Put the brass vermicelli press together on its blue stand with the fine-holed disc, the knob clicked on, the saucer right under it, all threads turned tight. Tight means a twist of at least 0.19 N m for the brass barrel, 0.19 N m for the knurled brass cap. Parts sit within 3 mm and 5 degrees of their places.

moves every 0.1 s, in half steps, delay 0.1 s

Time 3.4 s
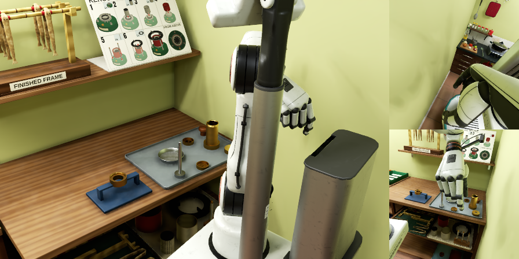C528 R578657552515596525571506430047t521519677i522613678m509562605r486557594l470555585e531573456

R418564548498440495500t500503500
R419562546499444493500t500498500i500499500
R417562547501446494500t501509499i501490499m500500498r500500498l500500498
R416562549500448496500t500502500i500499500m500501500r499500500l500500499
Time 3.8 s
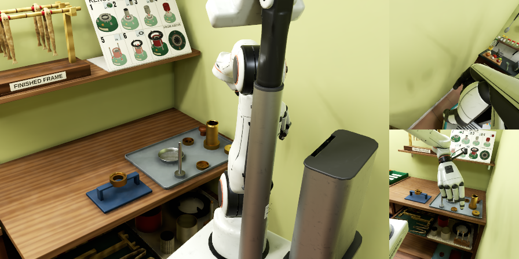C528 R561671562510596527594500465043t521521676i521609678m509562605r486557593l470555585e533573457

R418564548500450496500t500507499i500494499m500500499r500500499
R421564547502452496500t500498500i500504500m500500501r500500501l500500501
R418564548502454496500i500503500
R418564548506456496500m500500501
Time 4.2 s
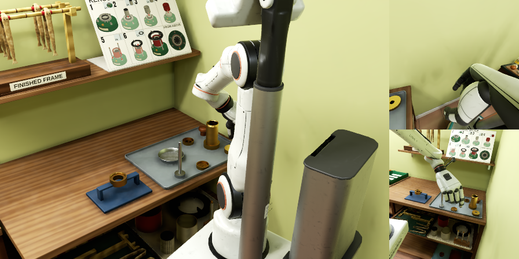C528 R543685573505596529600495500039t521524676i522608678m509562605r486557593l470555585e532572467

R423566547510458498500
R426568546511458500500
R428566545509460504500
R433564543503464508500
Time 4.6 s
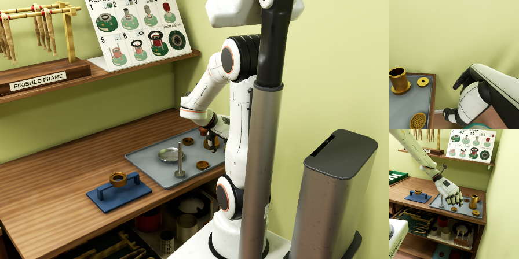C528 R527699584497594535595493529041t522523676i522609678m509562605r486557594l470555585e528573478

R439560541497466507500
R454548535495474507500
R469536526496482505500
R484518513
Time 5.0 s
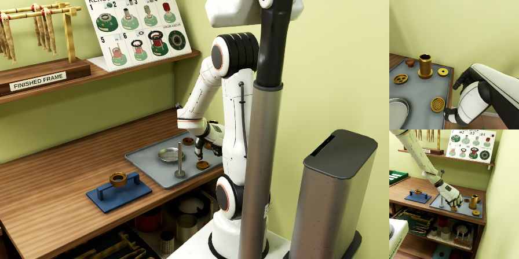C528 R516710592487595530588498547041t522523676i522609678m509562605r486557594l470555585e523575489

hold
R501498498
hold
hold
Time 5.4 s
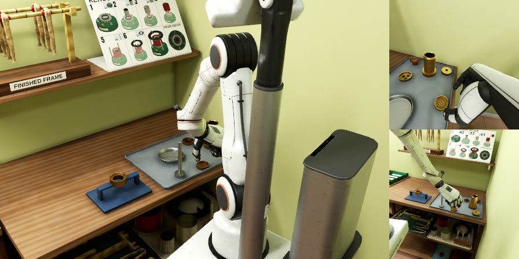C528 R515711592486594530588498548041t522523676i522609678m509562605r486557594l470555585e523576490

hold
hold
R502498496
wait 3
R491512511498498499500
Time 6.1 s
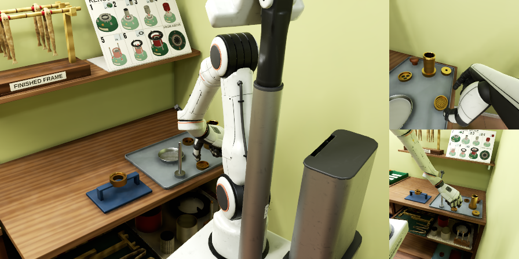C528 R515711592486594530588498548041t522523676i522609678m509562605r486557594l470555585e523575489

R480526522
R480540522498500499500
R488546517
R493542512
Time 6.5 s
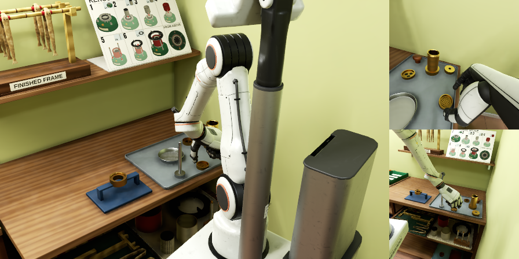C528 R512718596486595528588499548041t522523676i522609678m509562605r486557594l470555585e519579499

R497532507t500503500i500498500
R498524506t500507500i500494500m500500499r500500499l501500499
R498520504t500502500i500498500m500500501r499500500l501500500
R497510501t500508499i500493499m500500499r500500499l500500499
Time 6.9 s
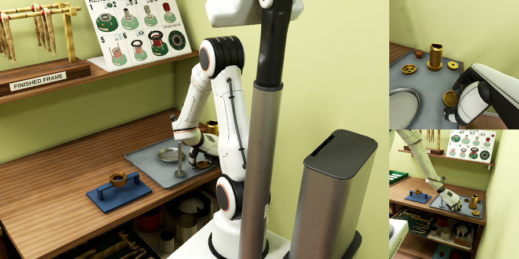C528 R511725598486595528588499548035t522527676i522606678m509562605r486557593l470555584e517582505

Rt500498501i500502500m500500501r500500501l500500501
Rt500497501
Rt500496501
Rt500501501i500498500
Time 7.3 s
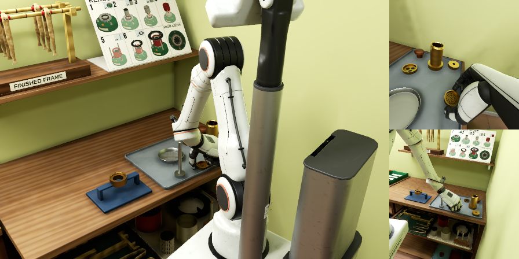C528 R511725598485595528588499548035t521528676i522607678m509562606r486557594l470555585e517582505

R501502498t500503500i500496500
R501498498t500504500i500496500
Rt500505500i500496500
Ri500496500
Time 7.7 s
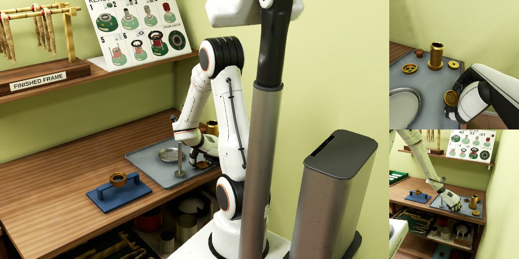C528 R511725598486595528588499548031t522531676i522604678m509562606r486557594l470555585e517582504

Rt500504500i500496500
Rt500501500i500499500l500500499
Rt500506499i500494499m500500497r500501497l500500498
Rt501512498i501489498m500499495r500500496l501500496
Rt501513497i501487497r500500496l502501496
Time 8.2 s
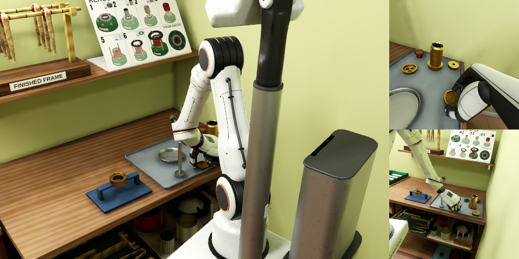C528 R511725598486595528588499548027t522533677i522601678m509561603r486557592l470555583e517582504

Rt500514497i501487497m500500495r500500496l502501496
Rm500500495r500500496l501501496
Ri501487498r500500496
Rm500500496r500501496l500500497
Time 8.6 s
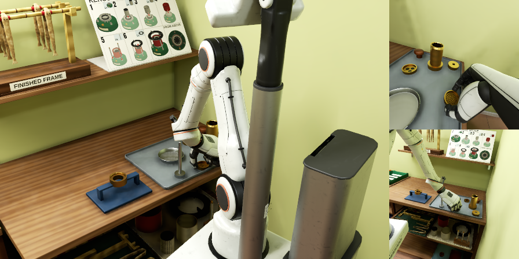C528 R511725598486595528588499548026t522534676i521601678m509561597r486557587l470557578e517582504

Rm500500496r500501496l500501497
R500498500
R500488500m500501496r499501496l500501497
R501476498
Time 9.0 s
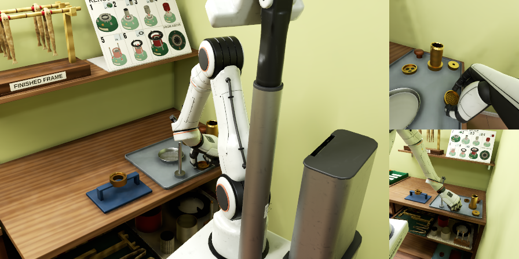C528 R511724598486595528588498548026t521534676i521601678m509561592r486558582l470558575e517582504

R501464498
R501456498m500502498r500502499l500502499
R503456499
R503464497
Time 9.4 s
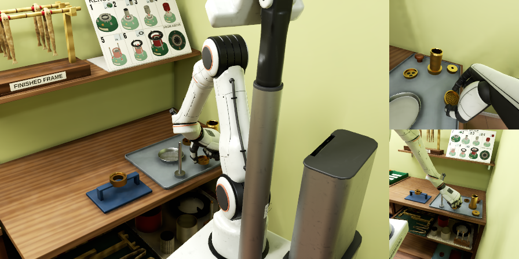C528 R511716598486595528588498548027t521534676i521601678m509564589r486560580l469560573e519579498

R502478496r499502499
hold
hold
hold
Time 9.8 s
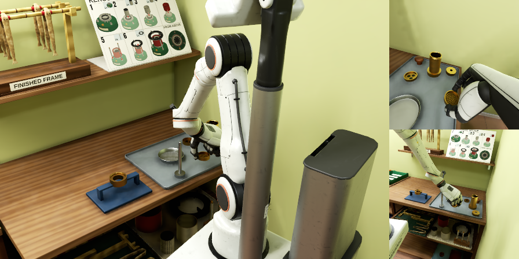C528 R511713597486595528588498548027t521534676i521601678m509564589r485561579l469560572e520578496

R502476494
R505450489502500501500
R505422478502498501500
R503408468500496500500
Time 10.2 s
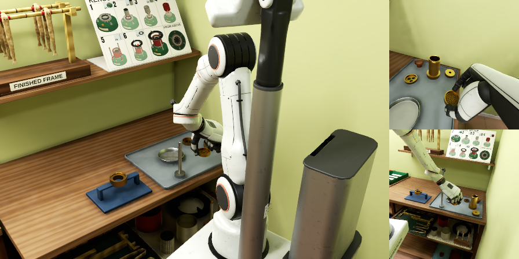C528 R512704595486595529587498549027t521534676i521601678m509564589r485561579l469560572e524575487

R494402458500494500500
R482408451498494499500
R463420445498492499500
R445434441498488499500
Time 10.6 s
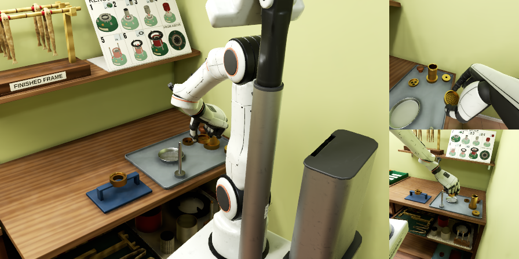C528 R508684585485595529585498553027t521534676i521601678m509564589r485561579l469560572e532572467

R429452443498486499500
R415468446497486501500
R405486448497484501500
R405500452497484501500
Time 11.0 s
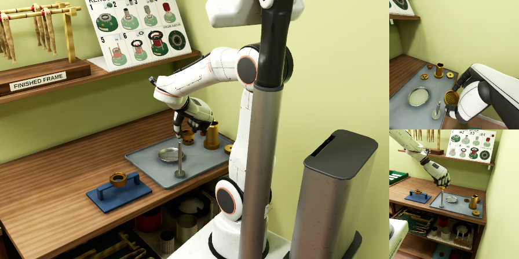C528 R490677574483595527579497561027t521534676i521601678m509564589r485561579l469560572e537572461

R401510457497484501500
R401518462497484503500
R400528464497484503500
R404532465499484502500
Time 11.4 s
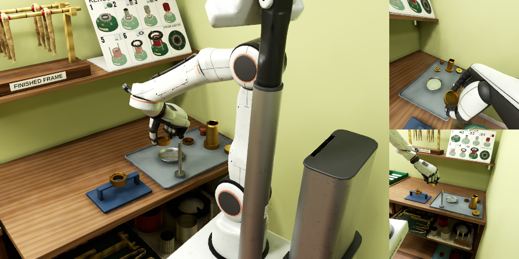C528 R469680565480595525573497569027t521534676i521601678m509564589r485561579l469560572e532572467

R404538465499484502500
R405542468497484503500
R409548469497486503500
R415552470499486502500
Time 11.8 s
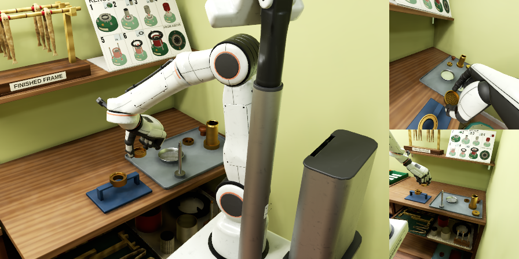C528 R449689558478595522565497576027t521534676i521601678m509564589r485561579l469560572e520573474

R429552472499488502500
R444548478499490502500
R461542483
R477534488499496502500
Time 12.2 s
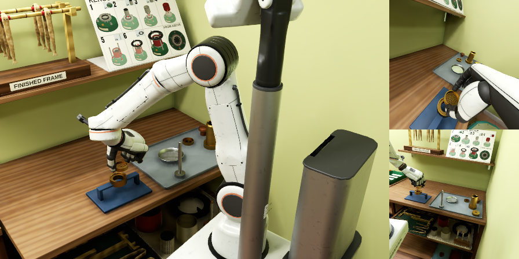C528 R436700554477595521560497580027t521534676i521601678m509564589r485561579l469560572e508576478

R492518494
R499506497499498502500
hold
hold
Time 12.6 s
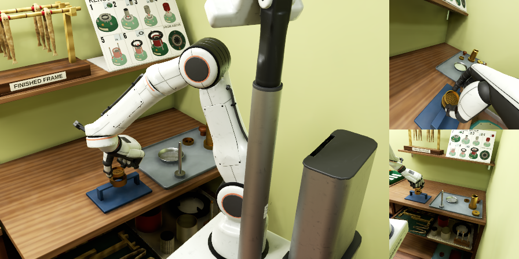C528 R434702553476595520559498581027t521534676i521601678m509564589r485561579l469560572e506577478

hold
hold
R504498502
hold
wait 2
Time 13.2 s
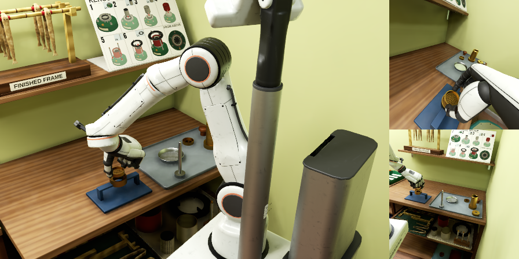C528 R434702553476595520559498581027t521534676i521601678m509564589r485561579l469560572e506577479

R502504501
R503510503
R503514503
R502516501
